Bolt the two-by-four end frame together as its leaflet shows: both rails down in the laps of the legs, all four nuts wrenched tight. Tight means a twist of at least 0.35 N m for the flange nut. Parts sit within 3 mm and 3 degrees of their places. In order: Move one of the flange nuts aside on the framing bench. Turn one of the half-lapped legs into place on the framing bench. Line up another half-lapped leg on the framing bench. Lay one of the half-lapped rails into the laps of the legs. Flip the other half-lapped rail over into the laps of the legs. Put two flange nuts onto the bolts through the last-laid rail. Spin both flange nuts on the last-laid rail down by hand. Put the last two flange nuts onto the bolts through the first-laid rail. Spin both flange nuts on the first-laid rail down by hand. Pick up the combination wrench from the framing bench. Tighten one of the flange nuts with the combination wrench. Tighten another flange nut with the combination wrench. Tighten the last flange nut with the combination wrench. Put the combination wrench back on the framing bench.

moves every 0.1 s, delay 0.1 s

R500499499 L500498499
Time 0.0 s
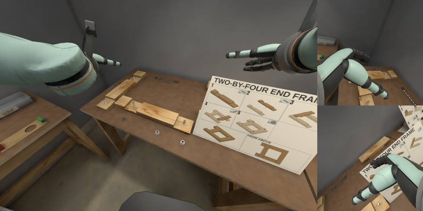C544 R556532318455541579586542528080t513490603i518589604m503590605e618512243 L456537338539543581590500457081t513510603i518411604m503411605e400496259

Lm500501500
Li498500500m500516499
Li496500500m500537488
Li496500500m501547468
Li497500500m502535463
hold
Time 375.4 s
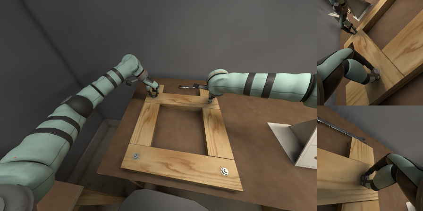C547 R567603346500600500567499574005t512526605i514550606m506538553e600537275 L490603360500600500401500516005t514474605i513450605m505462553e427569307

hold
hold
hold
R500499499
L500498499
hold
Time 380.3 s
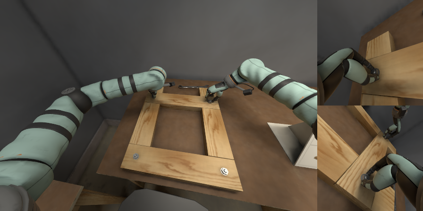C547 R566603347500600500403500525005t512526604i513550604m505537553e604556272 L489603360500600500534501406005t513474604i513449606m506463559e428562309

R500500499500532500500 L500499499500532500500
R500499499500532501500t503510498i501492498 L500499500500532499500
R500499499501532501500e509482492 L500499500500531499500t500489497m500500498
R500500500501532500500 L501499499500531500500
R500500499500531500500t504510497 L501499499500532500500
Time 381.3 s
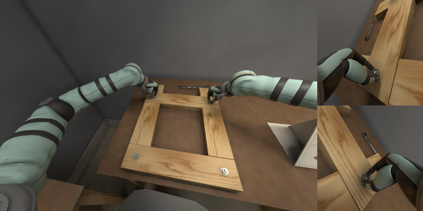C547 R567603347500600500489500599005t512526604i513551605m505537553e612540265 L490603360500600500424500434005t512474605i513450606m506462553e413567303

R501500499500532499500 L501499499501531500500
R500500499500532499500 L501499499501531500500
R500500499500531499500 L501499499500531501500
R500500498500531499500t504510497e476493517 L501499499500531501500
R501500498500527499500 L501499498501526500500
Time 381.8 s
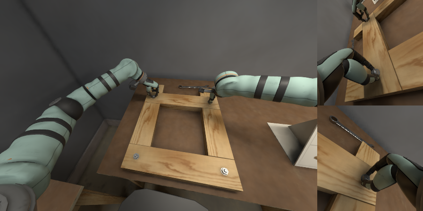C547 R567603347499600500548500588005t512526604i513551605m505537553e604537272 L490603360500600500401500488006t513474605i513450606m506462553e420568305

R500500499499514499500 L501499498501514500500
R500499499499504500500
R501500498500501500500
hold
hold
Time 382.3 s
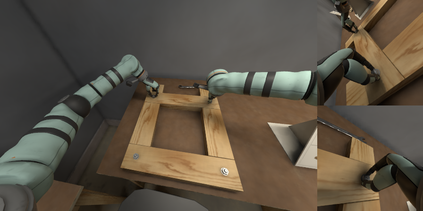C547 R567603346499600501568500574005t512526604i513551605m505537553e599535275 L490603359500600500401500513006t514475605i513450606m506462553e425568307

Rt503506499i501495499 Lt499492498i501507498
Rt500501500i500499500 Lt500499500i500501500
Rt500499500i500501500 Lt500501500i500499500
R500500499t500498500i500502500 Lt500501500i500499500
Rt500498500i500502500 Lt500502500i500498500
Rt501497500i500503500 L500499499t500502500i500497500
Rt500495500i499505500 Lt500507499i500491499m500501502
Rt500494500i499505500 Lt499507499m500502504
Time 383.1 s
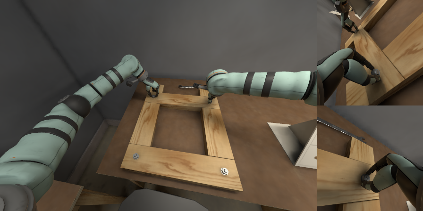C547 R567603346500600501568500573008t511524604i513553605m505537553e599535275 L490603359500600500401500513010t514478605i513448606m506462553e425568307

Ri499505500 Lt499507499m500501506
Rt501495500 Lt499502500i500498500m500501506
Lt500498500m499499505
Lt500497500
Rt501500501i500502501m500499509 Lm500499502
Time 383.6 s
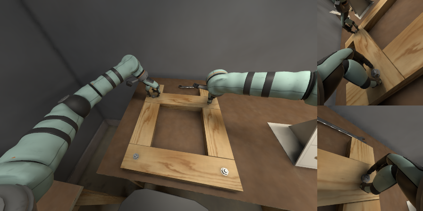C547 R567603346500600501568500573016t512519603i513558604m505537553e599535275 L490603359500600500401500513019t513484604i513440605m506464560e425568307

Rt501506500i501497500m500499508
Rt501511499i501492499m500500503 Lm500500501
R501498499t501511498i501491498m500500497 L500497499
R500494499t500506499i500496499m500500497 L500494499
R501487498501499500500t500502500m500500497 L500489499
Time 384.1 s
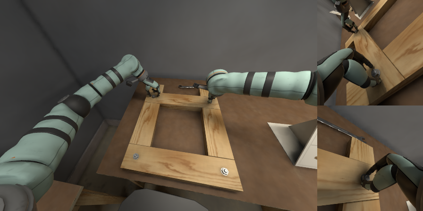C547 R567603346500600500568500573006t513525603i513552604m505536558e599535275 L490602359500600500401500513018t513482604i513440605m505463562e425568307

R504477495503497499500t500497501i499505501m500501499 L500484498502500499500
R507469492505495498500t500494502i499507502m500500506 L500480497504500498500
R511461488509492497500t500493501i500507501 L499478497507500498500
R513462487510491496500 L499481497508500497500
R508478492506494497500 L500489498505500498500
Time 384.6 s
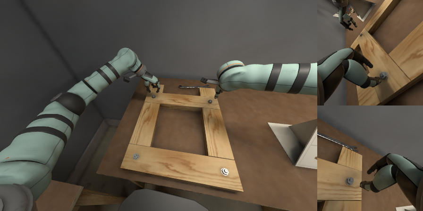C547 R571588343503599512560489579014t513521605i513559605m505536562e605528268 L490593359503600508401502513018t513482604i513440605m505463562e422565306

hold
R500500500
hold
hold
hold
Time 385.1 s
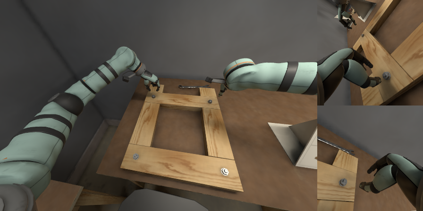C547 R572585342504599515557485581016t513519604i513560605m505536562e609526264 L490592359504599511401502513018t513482604i513440605m505463562e420565306

R499497499 L499497498
R500493499 L499495499
R509478492505494498500 L499492499504500498500
R518461484510487495500 L499491498508500497500
R522454479510485494500 L500491496507500497500
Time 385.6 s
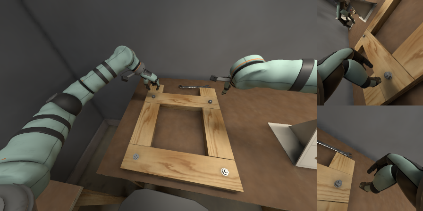C547 R575578340506598520551480583016t513519604i513560605m505536562e611525260 L490590359506599515401504513018t513482604i513440605m505463562e419564305

R523453479506484494500 L500493496505500498500
R523453481502484494500
R522454482500485493500
R522454483499485493500
R522453483498484493500
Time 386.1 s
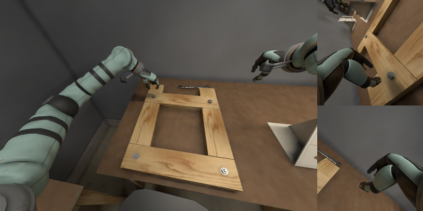C547 R587553330510595530521469593016t513519604i513560605m505536562e623520237 L490589359508597521401505513018t513482604i513440605m505463562e416565305

R522453482498484493500 L500498499
R521454482498485493500
R519460484499486494500
R515467487499488495500
R510477491500492497500
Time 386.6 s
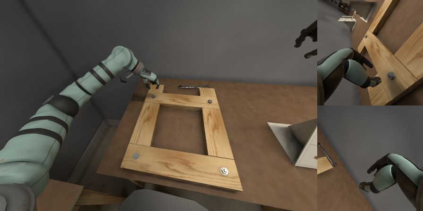C547 R599529321512594531490470595016t513519604i513560605m505536562e626518223 L490589360508597521401505513018t513482604i513440605m505463562e416565305

R506485494500495498500
R502492497
hold
hold
hold
hold
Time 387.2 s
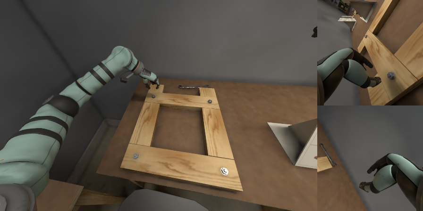C547 R602524319512594531483471594016t513519604i513560605m505536562e626518221 L490589360508597521401505513018t513482604i513440605m505463562e416565305

B500497498
B501489493
R502499498 B502477486
B502465479
B503454473
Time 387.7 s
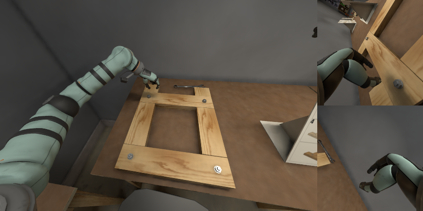C547 R602523319513594531483471594016t513519604i513560605m505536562e629518221 L491589360509597521401506513018t513482604i513440605m505463562e419565305

B503446468
B503441465
B503439463
B503438463
B503441465
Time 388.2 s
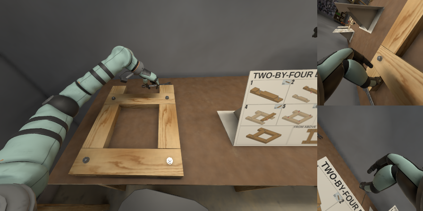C547 R602524319513594531483471594016t513519604i513560605m505536562e622518223 L490589359508597521401505513018t513482604i513440605m505463562e411565304

B503446467
B503453471
B502462477
B502473484
B501486492
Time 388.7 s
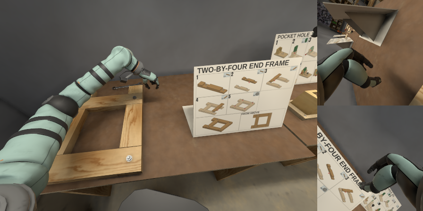C547 R601524319512594531484471594016t513519604i513560605m505536562e623518222 L489589360507598521401505513018t513482604i513440605m505463562e412565304

hold
hold
hold
hold
hold
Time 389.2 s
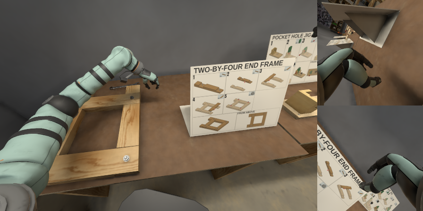C547 R602524319513594531483471594016t513519604i513560605m505536562e627518221 L490589360508597521401505513018t513482604i513440605m505463562e417565305

hold
hold
hold
hold
Lt499502501i499496501
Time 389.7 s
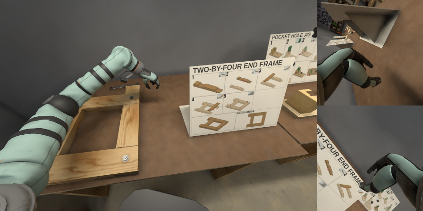C547 R602524319513594531483471594016t513519604i513560605m505536562e626518221 L490589360508597521401505513018t513482604i513440605m505463562e416565305

Lt499511502i499486502
Lt500521500i500478500
Lt500525498i500477497
Li501484497
hold
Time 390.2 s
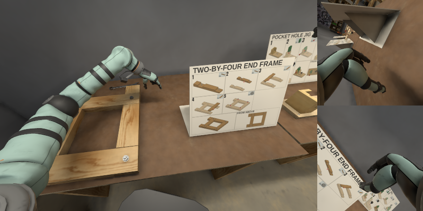C547 R602524319513594531483471594016t513519604i513560605m505536562e626518221 L490589360508597521401505513052t513504605i512416605m505463562e416565305

Lt500504499
hold
Lt500493501i499503501
L497497501501497499500t500490498i499508501
L493496503501493499500t500487493i500511496
L487494507502488497500t500488488i500511492
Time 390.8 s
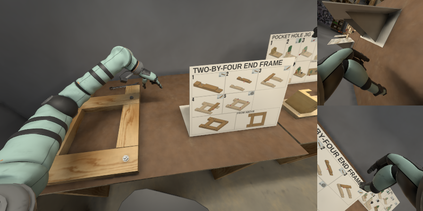C547 R602524319513594531483471594016t513519604i513560605m505536562e626518221 L489588360508597522401506510049t513502603i512417605m505463562e415565305

L482492511503483496500t500489489i500512487
L476492515504478494500t501488492i501511490
L473491518504474492500t501489497i501510495
L471492519504472491500t500497500i500498500
L470494520504472490500t500498499i500504499m500500499
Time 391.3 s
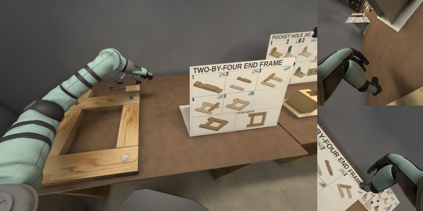C547 R602524319513594531483471594016t513519604i513560605m505536562e626518221 L478585369507595531406517471022t514484591i513435592m505463562e405566300

L470497520504472490500t500498499i500505499m501500500
L471499520502471491500t500501499i501504499m500500499
L471500520500471491500t500498499i501505499m500500498
L470502521499471491500t500499500i500502500m500500501
L471505521497471493500t500499500i500502500m500500501
